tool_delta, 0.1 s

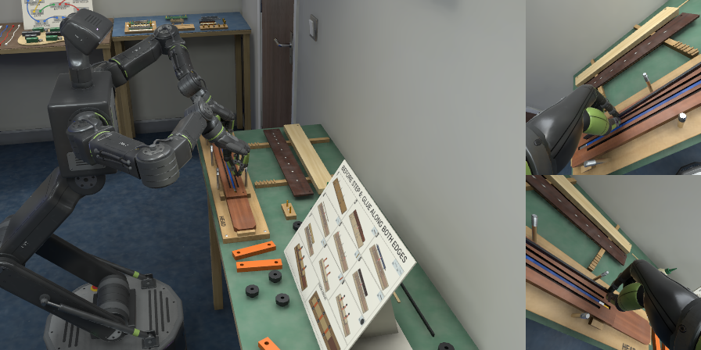R -80 826 1508, 2 100 -8, 98 0 20, 0, tips 15 41 124, 16 54 125, 7 45 63, -10 43 55, -22 42 50. L -136 848 1790, 2 100 -7, -98 0 -19, 0, tips 15 -41 124, 17 -54 126, 6 -45 63, -10 -42 56, -22 -42 50. Base. Camera 916, 0 48 87, 100 0 0

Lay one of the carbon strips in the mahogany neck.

R500500502t503519492i504480491m500500500r500499500l501500500 L500500502500500500500t503479491i504522490m500500500r500501501l501500500 B500500500
